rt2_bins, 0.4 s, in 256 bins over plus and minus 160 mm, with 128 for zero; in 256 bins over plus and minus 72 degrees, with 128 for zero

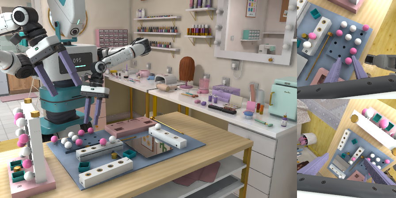R 508 -305 307, 36 25 -90, -91 -12 -39, 128. L 349 -86 81, 12 -32 -94, -94 -34 0, 39. Base. Camera 1273 -780 503, -61 74 -27, 77 64 1

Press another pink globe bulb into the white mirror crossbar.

0 128 128 128 128 128 128 0 124 130 128 128 128 128 178 128 128 128
